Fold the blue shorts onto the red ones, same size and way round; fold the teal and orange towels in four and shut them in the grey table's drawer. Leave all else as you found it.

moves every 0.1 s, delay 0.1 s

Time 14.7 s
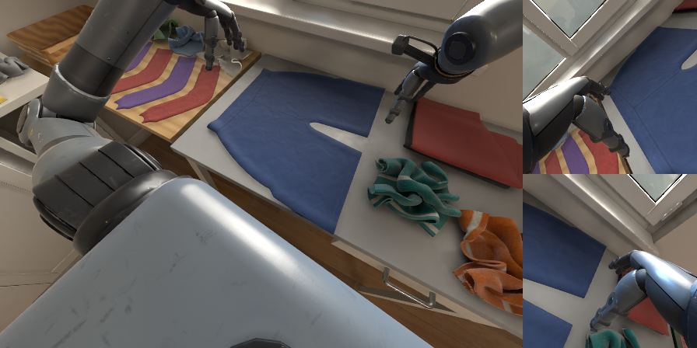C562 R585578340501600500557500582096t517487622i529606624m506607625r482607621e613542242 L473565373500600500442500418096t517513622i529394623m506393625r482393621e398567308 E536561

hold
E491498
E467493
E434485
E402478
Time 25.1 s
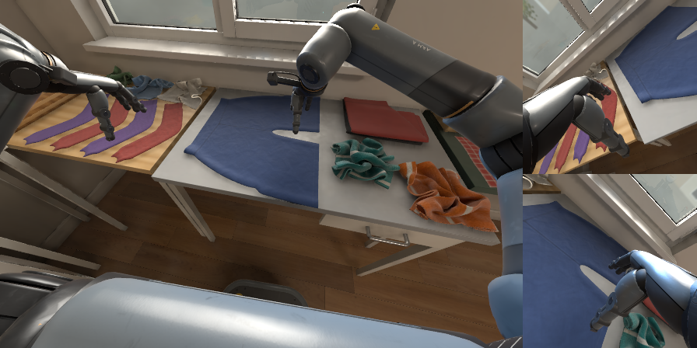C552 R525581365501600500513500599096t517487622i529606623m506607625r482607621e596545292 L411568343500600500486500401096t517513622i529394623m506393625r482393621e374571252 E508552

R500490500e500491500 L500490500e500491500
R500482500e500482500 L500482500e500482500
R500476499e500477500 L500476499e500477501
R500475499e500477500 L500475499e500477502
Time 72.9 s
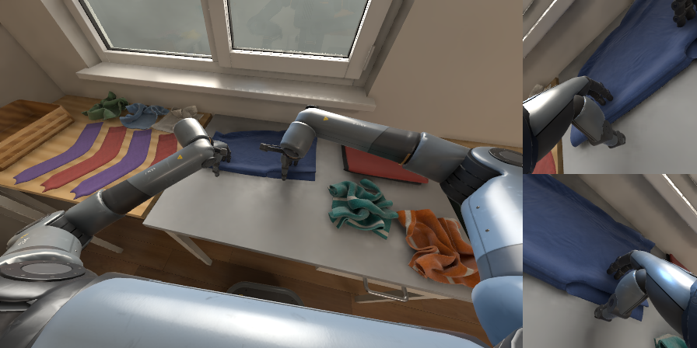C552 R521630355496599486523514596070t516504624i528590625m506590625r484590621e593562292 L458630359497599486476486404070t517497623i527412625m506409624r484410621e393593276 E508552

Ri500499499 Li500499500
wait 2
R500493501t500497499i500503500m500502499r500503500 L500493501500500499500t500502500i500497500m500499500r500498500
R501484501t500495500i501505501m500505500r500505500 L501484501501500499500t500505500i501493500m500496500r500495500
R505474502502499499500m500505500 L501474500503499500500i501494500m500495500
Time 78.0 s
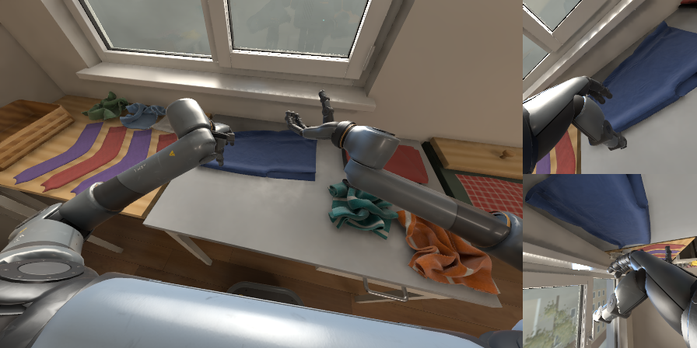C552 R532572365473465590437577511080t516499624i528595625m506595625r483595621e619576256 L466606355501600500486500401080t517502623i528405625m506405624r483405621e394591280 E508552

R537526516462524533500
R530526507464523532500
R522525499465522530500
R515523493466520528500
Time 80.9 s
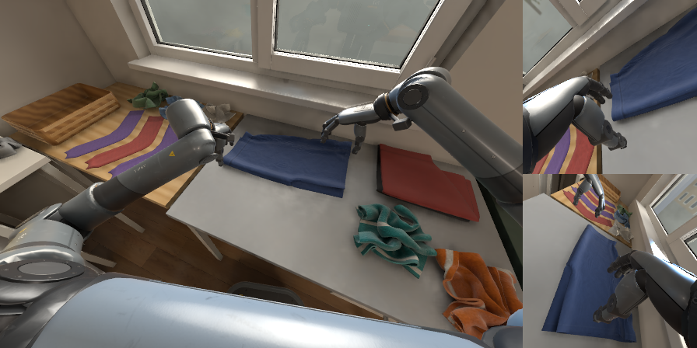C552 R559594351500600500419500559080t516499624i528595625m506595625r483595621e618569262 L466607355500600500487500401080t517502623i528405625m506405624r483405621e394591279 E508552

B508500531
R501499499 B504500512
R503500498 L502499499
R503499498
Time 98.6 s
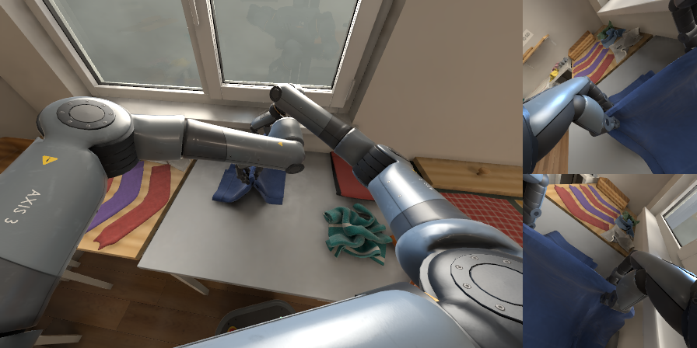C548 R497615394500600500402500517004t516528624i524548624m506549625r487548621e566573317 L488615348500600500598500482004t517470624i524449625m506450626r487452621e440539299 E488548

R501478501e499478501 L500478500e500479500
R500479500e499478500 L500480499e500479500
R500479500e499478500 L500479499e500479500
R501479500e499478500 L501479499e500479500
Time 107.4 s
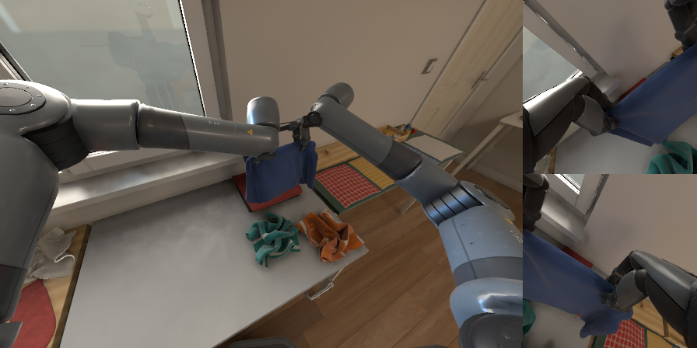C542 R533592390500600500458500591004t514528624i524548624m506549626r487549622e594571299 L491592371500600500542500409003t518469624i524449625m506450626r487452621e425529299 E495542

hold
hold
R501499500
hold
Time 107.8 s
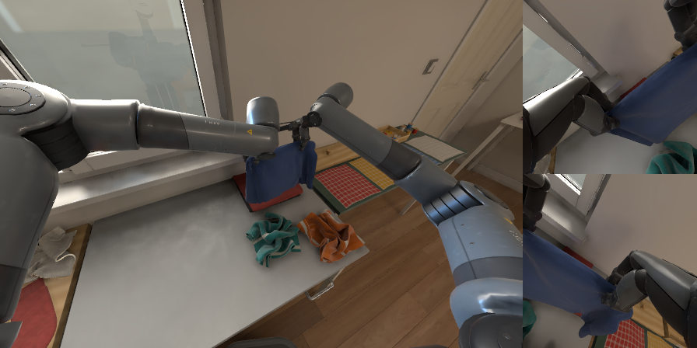C542 R533592390500600500458500591004t514528624i524548624m506549626r487549622e594571299 L491592371500600500542499409003t518469624i524449625m506450626r487452621e426529299 E495542

hold
hold
hold
hold
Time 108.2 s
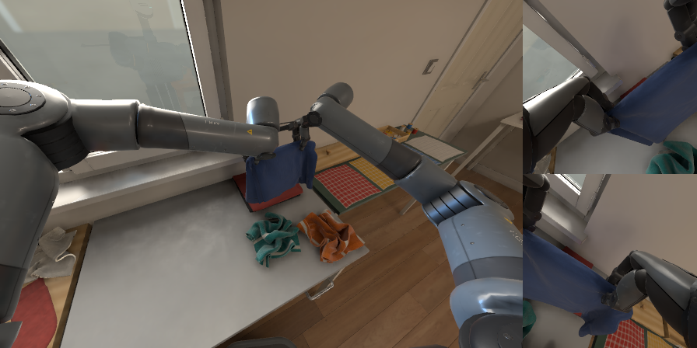C542 R533592391500600500458500591004t514528624i524548624m506549626r487549622e594571300 L491592371500600500542499409003t518469624i524449625m506450626r487452621e426529299 E495542

hold
hold
hold
hold
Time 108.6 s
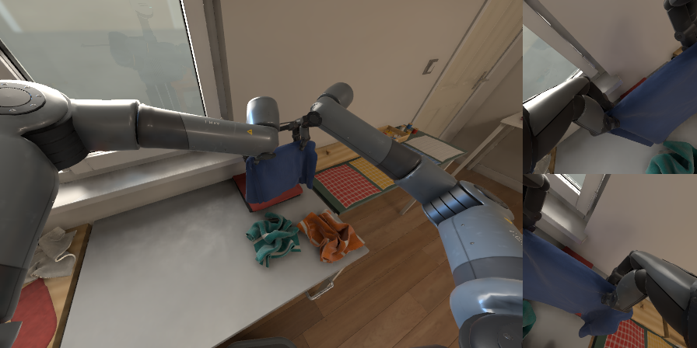C542 R533592391500600500458500591004t514528624i524548624m506549626r487549622e594571300 L491592371500600500542499409003t518469624i524449625m506450626r487452621e426529299 E495542

hold
R498499506502500501500 L498499506502500501500
R496499514505500502500 L496499514505500502500
R493500522508500503500 L493500522508500504500
R491501529510499504500 L491500528510499505500
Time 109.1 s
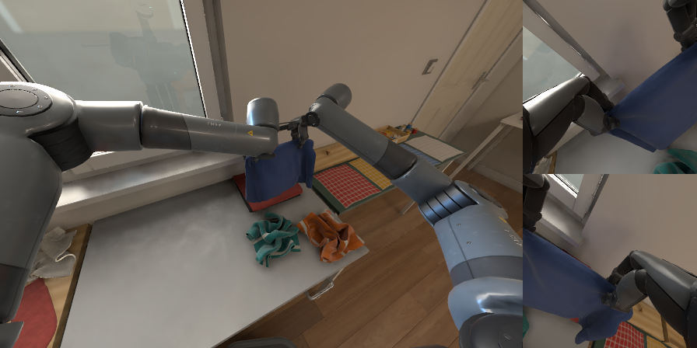C542 R532592394499600503458497591004t514528624i524548624m506550626r487549622e593572301 L491592374499600503542503409003t518469624i524449625m506450626r487452621e426530300 E495542

R490501531510499505500 L491500530511500505500
R491500531511500506500 L491500531511500504500e508505503
R491500531512500505500 L491499531511500504500e511505504
R491500530511499505500 L492498530511500505500t502472490e511508504
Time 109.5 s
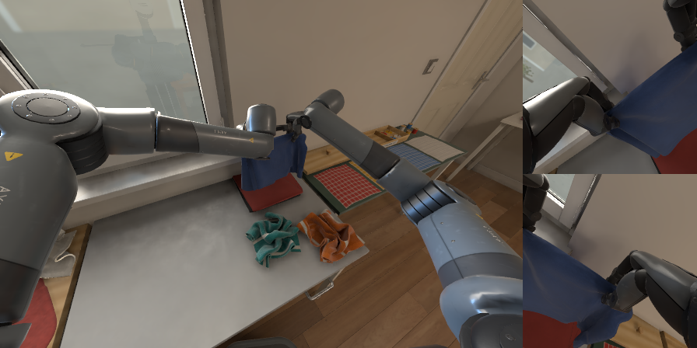C542 R527592409490598520458478588004t514529623i524548624m506550626r487549622e587574303 L486593389490598520542522412003t518469624i524449625m506450626r487452621e430532301 E495542

R491501528510499505500 L493500527511500505500e511509504
R492501525510500504500 L493500525510499504500
R493500520508500503500 L494499519507500503500
R496499513505500502500 L496499512505500502500
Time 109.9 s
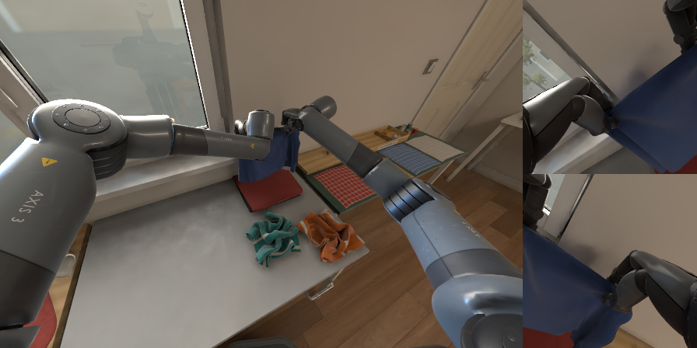C542 R523593422484593533459463584004t514529623i524548624m506550626r487549622e580576306 L482593402483593533541537416003t518469624i524449625m506450626r487452621e435536303 E495542

R498499506503500501500 L498499506
L500499501502500500500
hold
hold
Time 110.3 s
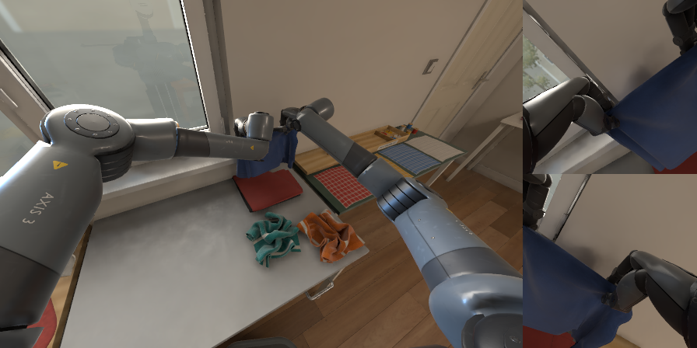C542 R522593425483592536460460582004t514529623i524548624m506550626r487549622e577576307 L481593405482591536540541418003t518469624i524449625m506450626r487452621e436538304 E495542

hold
hold
R500498499
hold
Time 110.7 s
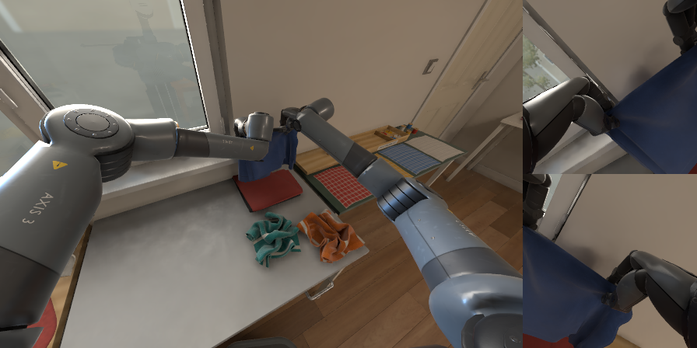C542 R522593425483592536460460582004t514529623i524548624m506550626r487549622e577576307 L481593404482591537540541418003t518469624i524449625m506450626r487452621e436538304 E495542

hold
hold
hold
hold
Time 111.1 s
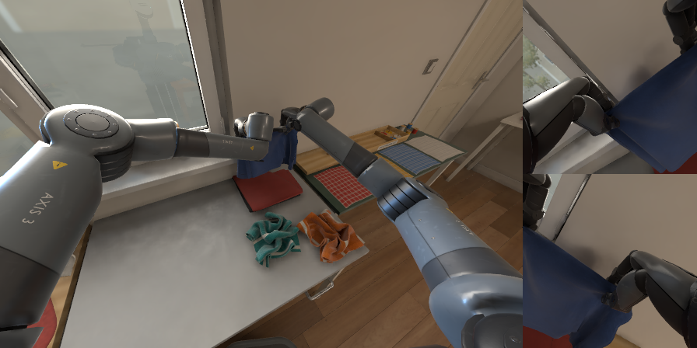C542 R522593425483592536460460582004t514529623i524548624m506550626r487549622e577576307 L481593405482591537540541418003t518469624i524449625m506450626r487452621e436538304 E495542

hold
hold
R500501500 L500501499
R500508500e501508500 L500508500e501507500
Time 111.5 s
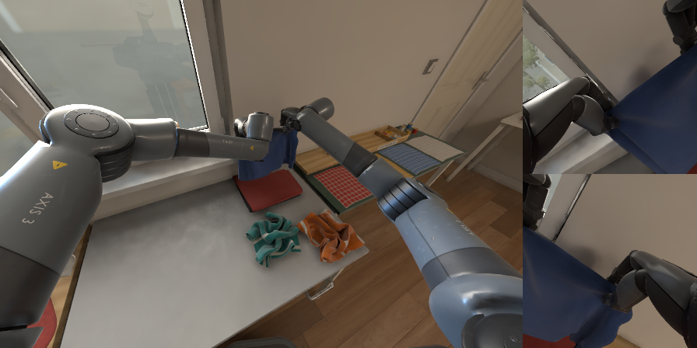C542 R522593425483592536460460582004t514529623i524548624m506550626r487549622e577576307 L481593405482591537540541418003t518469624i524449625m506450626r487452621e436538304 E495542

R499517499e501518500 L500517500e501516500
R500522500e501523500 L500522500e500522500
R500522500e500523500 L500522500e499523500
R500520499e500522500 L500520499e499521500
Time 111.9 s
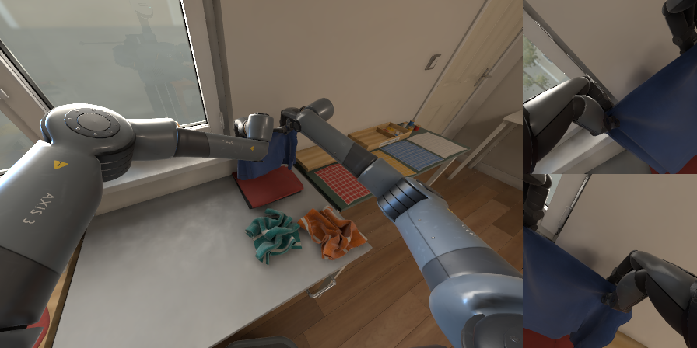C542 R522593425483592536460460582004t514529623i524548624m506550626r487549622e577575307 L481593405482591537540541418003t518469624i524449625m506450626r487452621e436537304 E495542

R499514499e500517500 L500514499e500516500
R500506499 L500506499e500509500
Le500502500
hold
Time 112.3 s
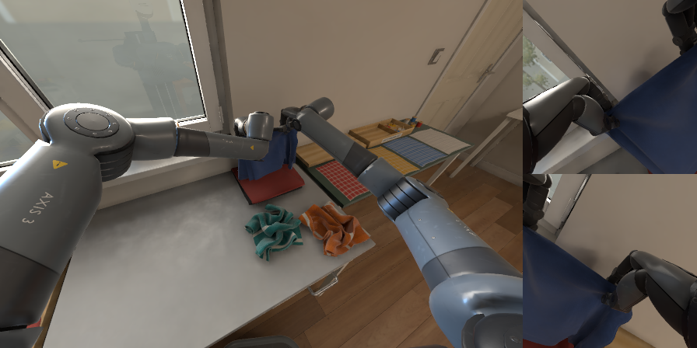C542 R522592425483592536460460582004t514529623i524548624m506550626r487549622e577576307 L481592405482591537540541418003t518469624i524449625m506450626r487452621e436538303 E495542

hold
hold
hold
hold
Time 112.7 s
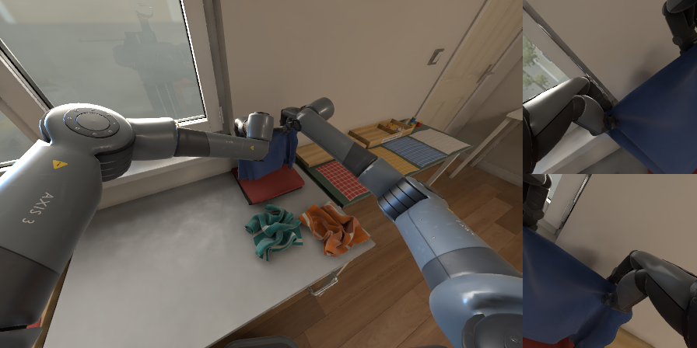C542 R522592425483592536460460582004t514529623i524548624m506550626r487549622e577576307 L481593405482591537540541418003t518469624i524449625m506450626r487452621e436538304 E495542

hold
hold
hold
hold
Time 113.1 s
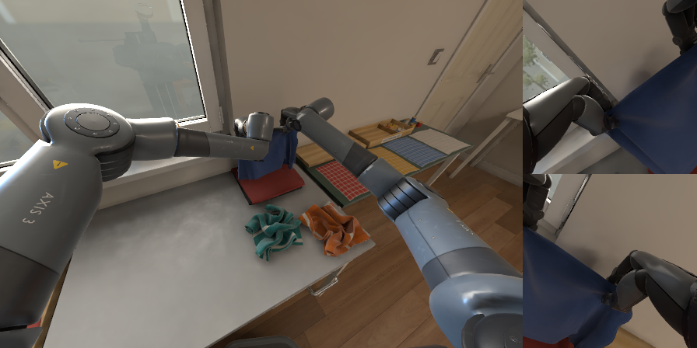C542 R522593425483592536460460582004t514529623i524548624m506550626r487549622e577576307 L481593405482591537540541418003t518469624i524449625m506450626r487452621e436538304 E495542

hold
hold
R498500504502500501500 L498499504501500501500
R497500509503500502500 L497500509503500502500
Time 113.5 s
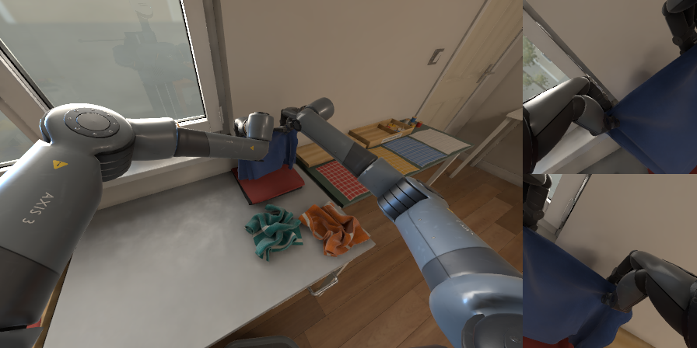C542 R522593425482591537460459582004t514529623i524548624m506550626r487549622e577576307 L481593405482591537540541418003t518469624i524449625m506450626r487452621e436538304 E495542

R496501515504500502500 L495502515505500502500
R494502519506500503500 L494502519506500502500
R493503521507501503500 L494503520506501503500
R494502520507501503500 L494502520506501503500
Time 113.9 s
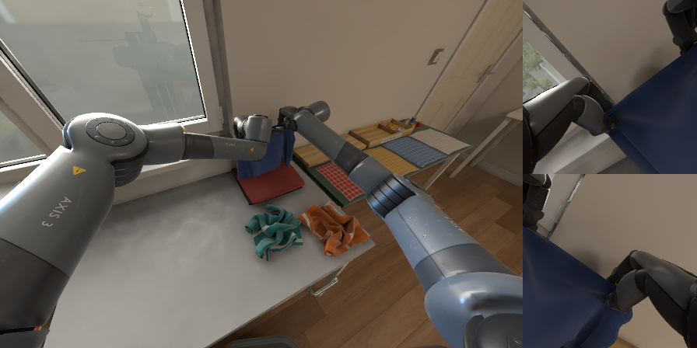C542 R520593431479588542461453579004t514529623i524548624m506550626r487549622e571576309 L479593411479588542539547421003t518469624i524449625m506450626r487452621e439541305 E495542

R494501518506500503500 L494501519506500503500
R495501517505500503500 L495501516505500502500
R496501513504500502500 L496501512504500501500
R497500509504500501500 L497500509504500501500
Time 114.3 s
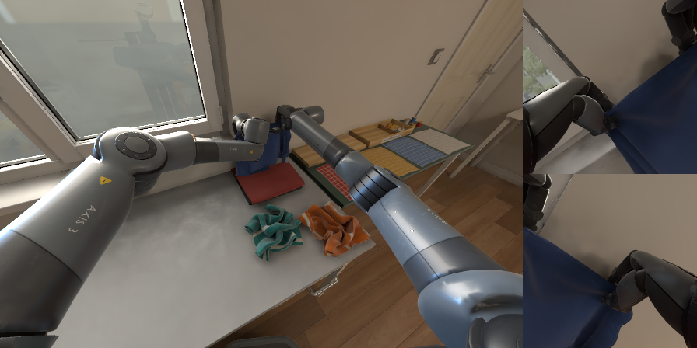C542 R517594441475583550464444575004t514529623i524548624m506550626r487549622e561573312 L476594420476584549537555425003t518469624i524449625m506450626r487452621e444548305 E495542

L499499504
hold
hold
hold
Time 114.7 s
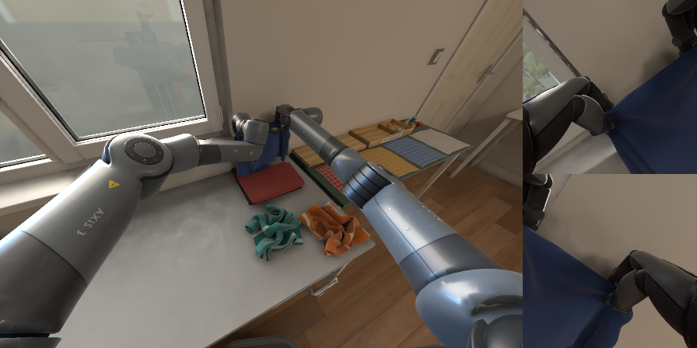C542 R517594442474582552464442573004t514529623i524548624m506550626r487549622e557571313 L475594422475582551536557426003t518469624i524449625m506450626r487452621e446550305 E495542

R500500500
hold
hold
hold
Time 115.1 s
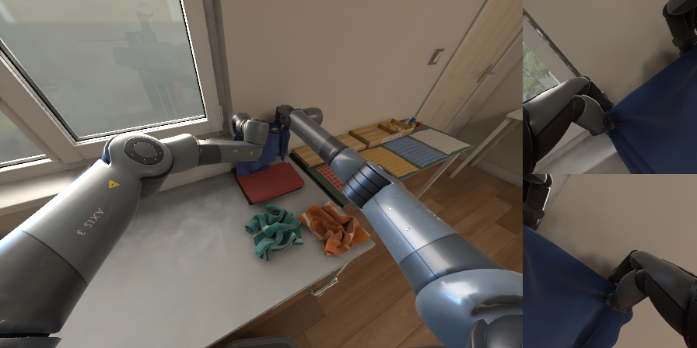C542 R517594443475582552464442573004t514529623i524548624m506550626r487549622e557571313 L475594422475582551536557426003t518469624i524449625m506450626r487452621e446550305 E495542

hold
hold
hold
hold
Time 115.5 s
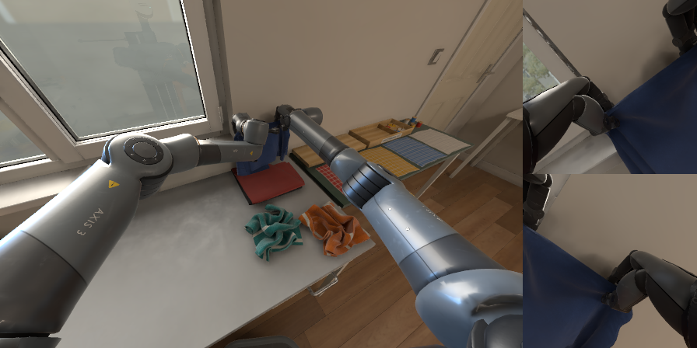C542 R517594443475582552464442573004t514529623i524548624m506550626r487549622e557571313 L475594422475582551536557426003t518469624i524449625m506450626r487452621e446550305 E495542

hold
hold
hold
hold
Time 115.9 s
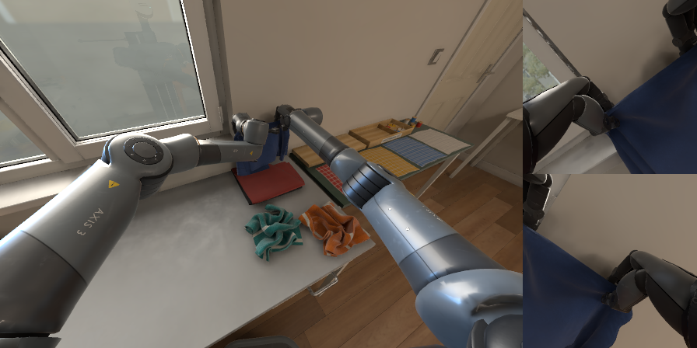C542 R517594443475582552464442573004t514529623i524548624m506550626r487549622e557571313 L475594422475582551536557426003t518469624i524449625m506450626r487452621e446550305 E495542

hold
hold
hold
hold
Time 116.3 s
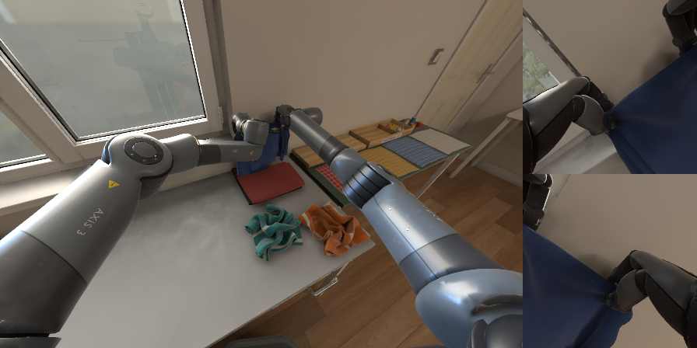C542 R517594443475582552464442573004t514529623i524548624m506550626r487549622e557571313 L475594422475582551536557426003t518469624i524449625m506450626r487452621e446550305 E495542

hold
hold
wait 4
R500497500 L500497500
R500495500 L500495500501500501500
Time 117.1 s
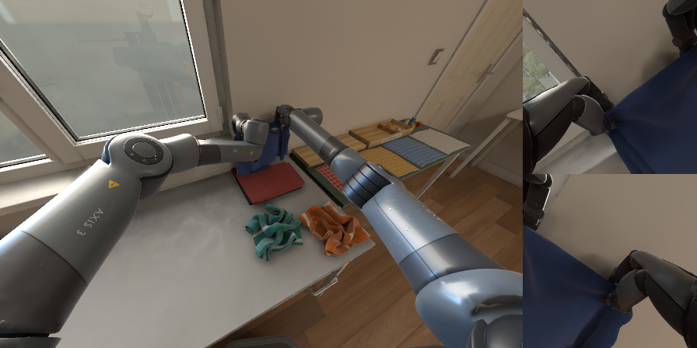C542 R517594443475582552464442573004t514529623i524548624m506550626r487549622e557571313 L475594422475582551536557426003t518469624i524449625m506450626r487452621e446550305 E495542

R499493500501500501500 L499493501e503494500
R499491501502500501500 L499492501502500501500
R499491502502500501500 L499491502503500501500
R498492503502500501500 L498492503503500501500
